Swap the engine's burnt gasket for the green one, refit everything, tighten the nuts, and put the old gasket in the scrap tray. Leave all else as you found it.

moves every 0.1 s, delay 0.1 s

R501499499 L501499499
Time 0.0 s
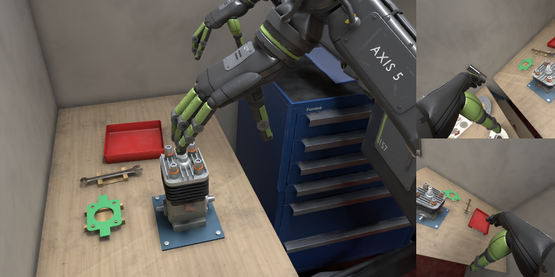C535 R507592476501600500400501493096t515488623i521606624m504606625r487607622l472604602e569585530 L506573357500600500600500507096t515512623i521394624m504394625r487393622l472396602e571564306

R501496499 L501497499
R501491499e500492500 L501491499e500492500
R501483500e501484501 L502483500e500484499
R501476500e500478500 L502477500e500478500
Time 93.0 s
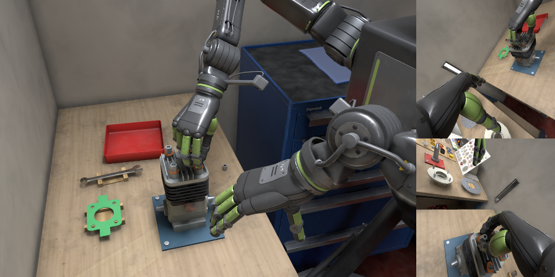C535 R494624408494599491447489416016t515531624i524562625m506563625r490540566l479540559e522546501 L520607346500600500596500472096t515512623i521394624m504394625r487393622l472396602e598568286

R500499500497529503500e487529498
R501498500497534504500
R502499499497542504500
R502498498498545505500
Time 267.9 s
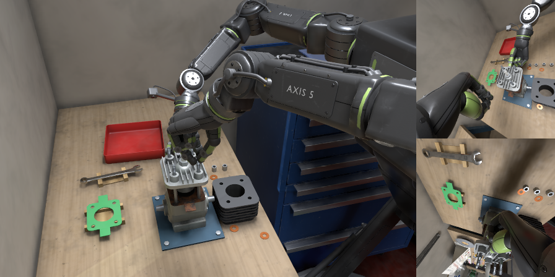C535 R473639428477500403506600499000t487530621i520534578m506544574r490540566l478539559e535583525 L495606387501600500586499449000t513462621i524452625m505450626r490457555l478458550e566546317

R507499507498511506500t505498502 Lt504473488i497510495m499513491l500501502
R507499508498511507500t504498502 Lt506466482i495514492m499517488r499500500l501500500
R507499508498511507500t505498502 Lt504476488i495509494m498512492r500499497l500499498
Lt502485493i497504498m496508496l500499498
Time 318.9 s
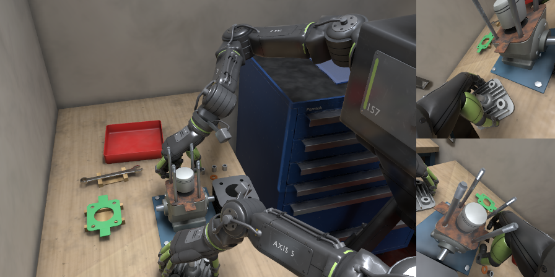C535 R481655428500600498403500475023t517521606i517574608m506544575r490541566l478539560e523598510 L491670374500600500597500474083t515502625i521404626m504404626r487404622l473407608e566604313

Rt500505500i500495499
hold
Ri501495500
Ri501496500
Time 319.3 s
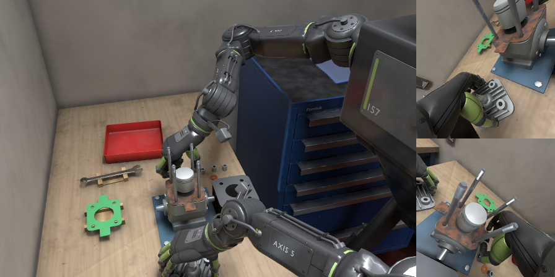C535 R481655428500600498403500475016t517525606i517569607m506544575r490541566l478539560e523598510 L491670374500600500597500474083t514502624i521405626m505404626r488404622l473407608e566604313

Rt501501500i501496500 Lt500468500i499515501r500505500
Rt500497500i500496500
Ri500496500
Ri500496500
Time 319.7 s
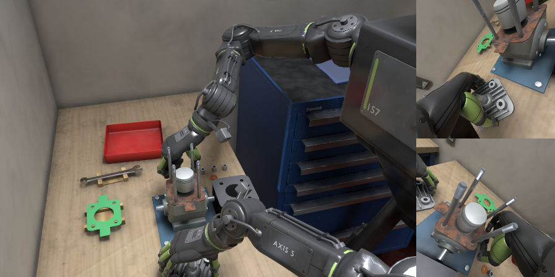C535 R481655428500600498403500475014t517525606i518564607m506544575r490541566l478539560e523598510 L491670374500600500597500474083t514502625i521405626m504404626r488404622l473407608e566604313

Ri500498500 Lt501469500r500506501
Rt500503499i500499499m500500499r500500499l500501499
Rt501505499i501497498m500500497r500500497l501501498
Rt501507498i501495497l501500497
Ri501495498m500500497r500500497l501501497
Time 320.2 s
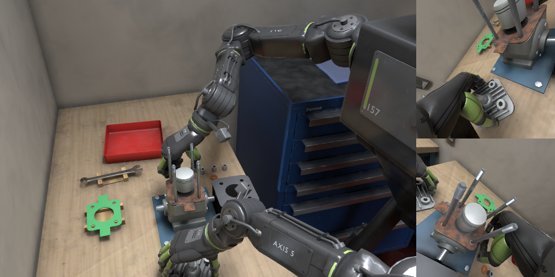C535 R481655428500600498403500475012t517526606i518563607m506544573r490541565l478539559e523598510 L491670374500600500597500474083t515502625i521405626m504404626r487404622l473407608e566604313

Rt500505499i501494498m500500497r500500497
Ri501494499m500500497r500500497l501500498
Rt500501500i501496499m500500497r500500497l500500498
Rm500500497l500500498
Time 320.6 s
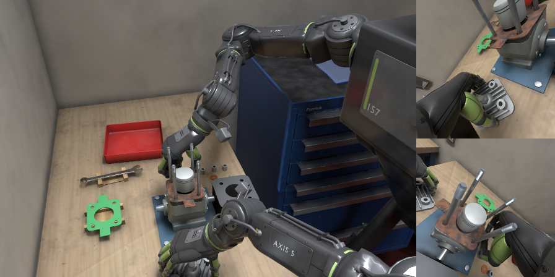C535 R481655428500600498403500475009t517529606i518562607m506544569r490541562l479540556e523598510 L491670374500600500597500474083t515502625i521405626m504404626r487404622l473407608e566604313

Rr500501498
hold
R501499499e498497499
R501498499
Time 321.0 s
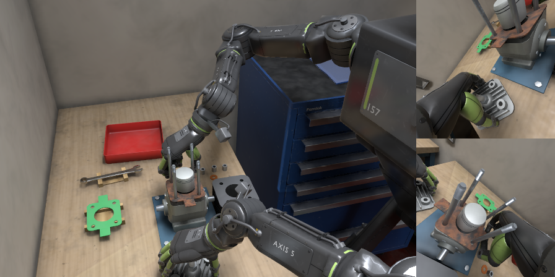C535 R481655428500600498403500475009t518529606i519562607m506544567r490541559l479540554e523598511 L491670374500600500597500474083t515502625i521405626m504404626r487404622l473407608e566604313

R501496500
R501494500500500501500
R501493499
R501492499
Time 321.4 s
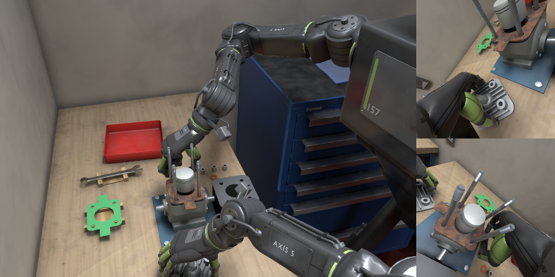C535 R481654428500600498403500475009t518529606i519562607m506544567r490541559l479540554e523596511 L491670374500600500597500474083t515502625i521405626m504404626r487404622l473407608e566604313

R501493500
R501495500
R501496499
hold
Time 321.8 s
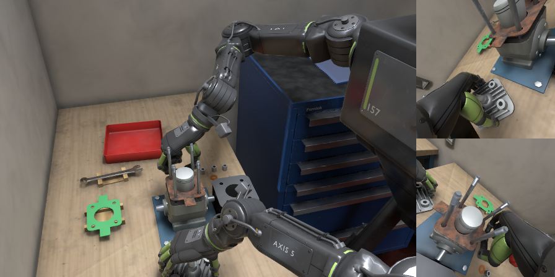C535 R481651428500600498403499475009t518529606i519562607m506544567r490541559l479540554e523596511 L491670374500600500597500474083t515502625i521405626m504404626r487404622l473407608e566604313

hold
hold
R502495500
R502491500 Lt501469500m499511501r501505500
R501487499
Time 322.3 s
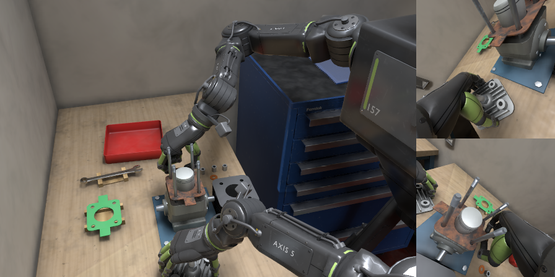C535 R481650428500600498403499475009t518529606i519562607m506544567r490541559l479540554e523595511 L491670374500600500597500474083t515502625i521405626m504404626r487404622l473407608e566604313

R501483499
R502482499
R502482500
R501481500
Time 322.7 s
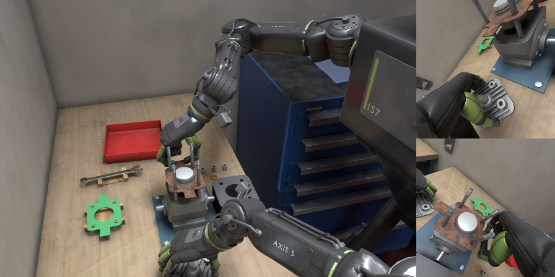C535 R481644428500600498403499475009t518529606i519562607m506544567r490541559l479540554e522593511 L491670374500600500597500474083t516502625i520405626m504404626r488404622l473407608e566604313

R501481500
R501482500
R502483499
R502483499
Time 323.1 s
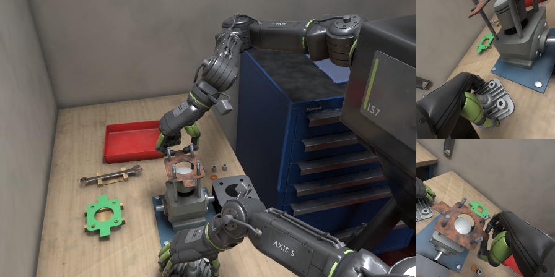C535 R481636428500600498403499474009t518529606i519562607m506544567r490541559l479540554e522591511 L491670374500600500597500474083t516502625i520405626m504404626r488404622l473407608e566604313

R501483499
R502484500
R502483499 Lt499468499i500515501m501510500
R502482499
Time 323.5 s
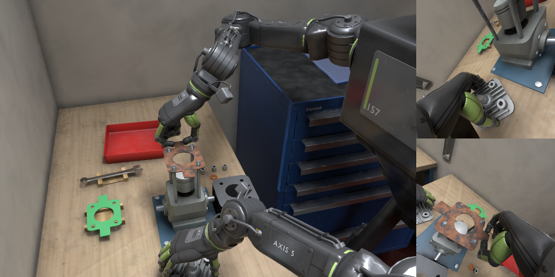C535 R481630428500600498403499475009t518529606i519562607m506544567r490541559l479540554e521589511 L491670374500600500597500474083t516502625i520405626m504404626r488404622l473407608e566604313

R501481499e497492497
R501483500e498491499
R501487500
R501493500
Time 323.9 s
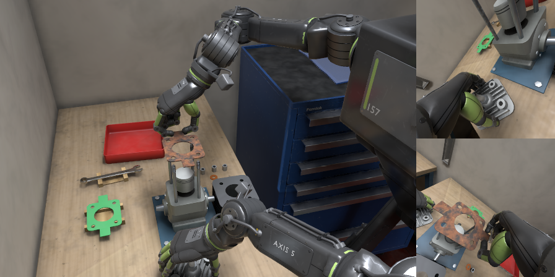C535 R481622428500600498403499474009t518529606i519562607m506544567r490541559l479540554e521586511 L491670374500600500597500474083t516502625i521404626m504404626r488404622l473407608e566604313

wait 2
R502499499
hold
R502499499
hold
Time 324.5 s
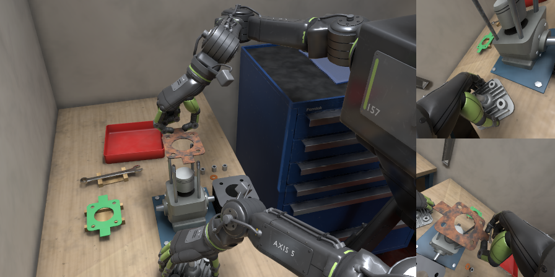C535 R481621428500600498403499474009t518529606i519562607m506544567r490541559l479540554e520585510 L491670374500600500597500474083t516502625i521404626m504404626r488404622l473407608e566604313

hold
R501498512
R500497527 Lt498469499i500515501r500506501
R499496543
R499495554
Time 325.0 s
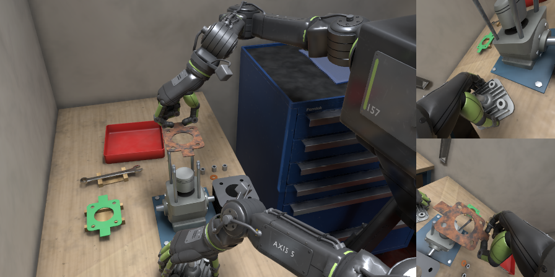C535 R481620436500600498403499474009t518529606i519562607m506544567r490541559l479540554e524584515 L491670374500600500597500474083t515502625i521404626m504404626r488404622l473407608e566604313

R502494559
R507496558 Lr500505500
R514501554
R519510550
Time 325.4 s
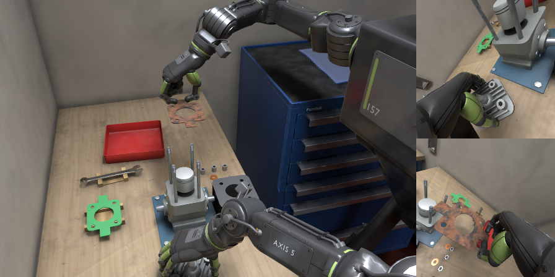C535 R481619462499600498403498475009t518529606i519562607m506544567r490541559l479540554e546579532 L491670374500600500597500474083t515502625i521405626m504404626r488404622l473407608e566604313

R518524544
R515538538e537488508
R514546534501501499500e525493504
R513549531e516495502
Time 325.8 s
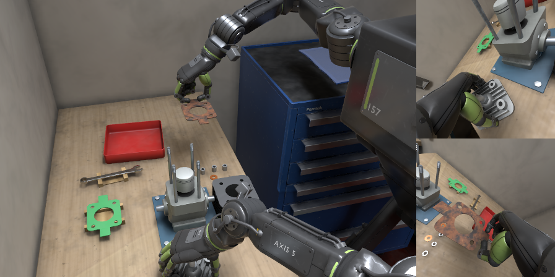C535 R487630479499600498403499475009t518529606i519562607m506544567r490541559l479540554e567571539 L492670374500600500597500474083t514502625i521405626m504404626r487404622l473407608e566604313

R512551529500500500500
R511551527
R510551523 Lt500469500r500506501
R509550518
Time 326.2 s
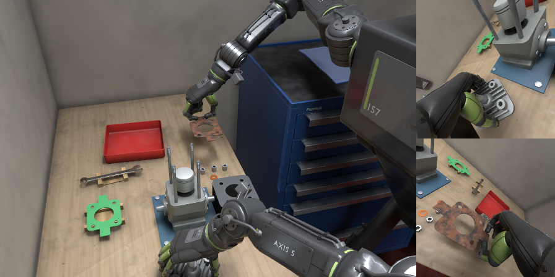C535 R492656494500600499403499475009t518529606i519562607m506544567r490541559l479540554e571570540 L491670374500600500597500474083t514502625i521405626m504404626r487404622l473407608e566604313

R506541512
R504530506
R502519502
R501512500 Lt501468500i500514501r500505500
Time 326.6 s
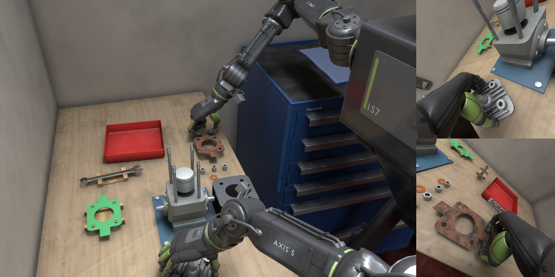C535 R495673499500600499403500475009t518529606i519562607m506544567r490541559l479540554e566575539 L491670374500600500597500474083t514502625i521405626m504404626r487404622l473407608e566604313

R501506499
R501503499
hold
hold
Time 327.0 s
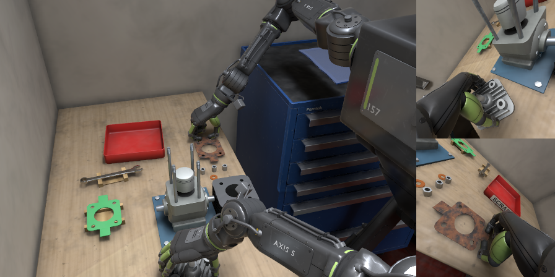C535 R494676499500600499403500475009t518529606i519562607m506544567r490541559l479540554e564577539 L491670374500600500597500474083t515502625i521405626m504404626r487404622l473407608e566604312

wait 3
R501498500
hold
hold
Ri500497499
R501498500500501500500t500501500i500499500
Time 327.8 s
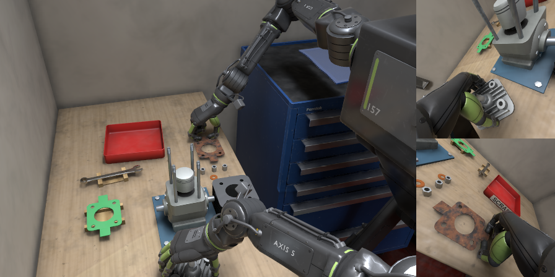C535 R494676499500600499403500475009t518529606i519562607m506544567r490541559l479540554e564577539 L491670374500600500597500474083t515502625i521405626m504404626r487404622l473407608e566604313

Rt500499500i500501500
R501498499500499501500t500496501i500503500
R501494499t500494500i500505499
R501489500500500500500t499491501i499511500m500500503r500500502l500500502
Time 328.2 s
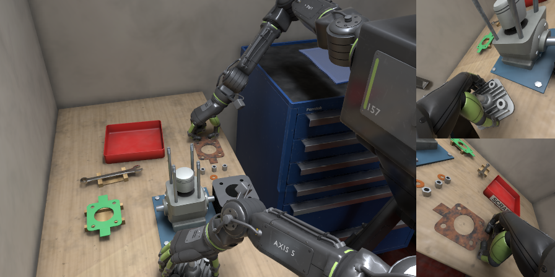C535 R494676499499600499403499475012t518526607i518564608m506544567r490541559l479540554e565577539 L491670374500600500597500474083t515502625i521405626m504404626r487404622l473407608e566604313

R500483498t499495500i498509500m500500505r500499505
R498477495m500500506
R491469489i499501500r500499504l500500502e503493500
R484463481m500500503e500498500
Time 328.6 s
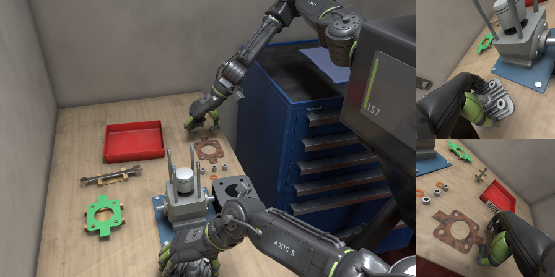C535 R493668498499600499403499475023t517520607i517573608m506544572r490540564l478540556e567573539 L491670374500600500597500474083t515502625i521404626m504404626r487404622l473407608e566604313

R478460474r500500502l500500502
R474462469
R469473464500499500500l500500501
R465486460l501500501
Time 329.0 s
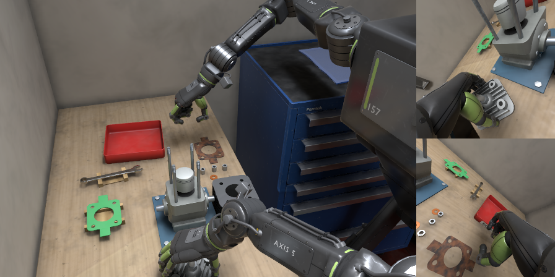C535 R482651486499600499403499475023t517520607i517573608m506543574r490540566l478540558e563574538 L491670374500600500597500474083t515502625i521404626m504404626r487404622l473407608e566604313

R463494458
R462497457
R462498457l500499501
R462499456
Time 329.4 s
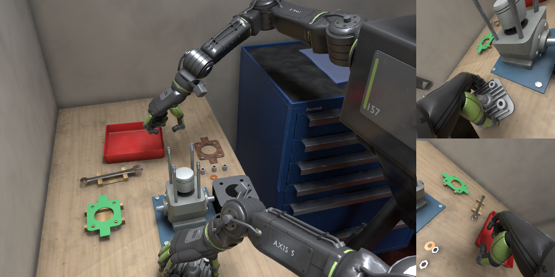C535 R466650467500600499403500474023t517520607i517573608m506543574r490540566l479540559e543582531 L491670374500600500597500474083t515502625i521405626m504404626r487404622l473407608e566604313

R462499456e456511464
R462499457
R462499458500499501500
R463503458
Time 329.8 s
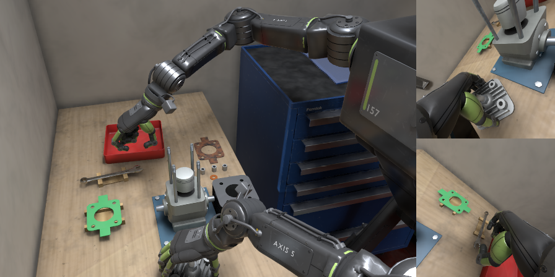C535 R450650450500600499403500474023t517520607i517573608m506543574r490540566l479539560e524587515 L491670374500600500597500474083t515502625i521404626m504404626r487404622l473407608e566605312

R465512459
R468520463
R475521471
R483515481
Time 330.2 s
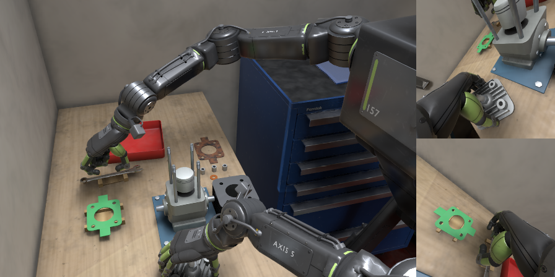C535 R433656430501600498404500473023t517520607i517573608m506544574r490540566l479539560e511593494 L491670374500600500597500474083t515502625i521405626m504404626r487404622l473407608e566604312

R493507491
R499502498
hold
hold
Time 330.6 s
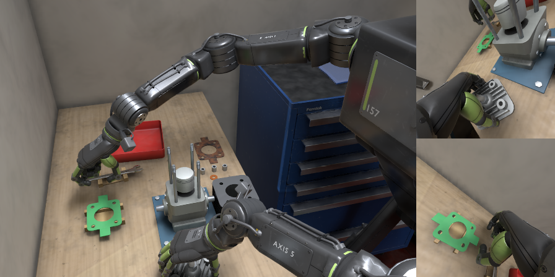C535 R430659426500600498404500474023t517520607i517573608m506544574r490540566l479539560e509596486 L491670374500600500597500474083t515502625i521404626m504404626r487404622l473407608e566604312

R502504500
R502511499
R502518498
R502521498
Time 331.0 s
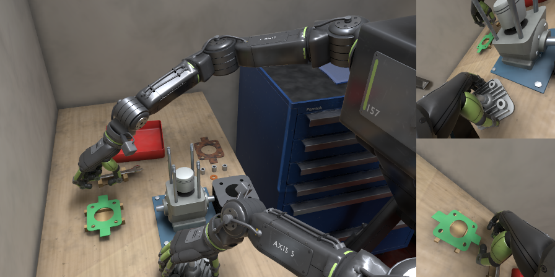C535 R430663426500600498404499474023t517520607i517573608m506544574r490540566l479539560e509597485 L491670374500600500597500474083t515502625i521404626m504404626r487404622l473407608e566604312

R502519500e500507492
R501513499
R501509500
R502506500
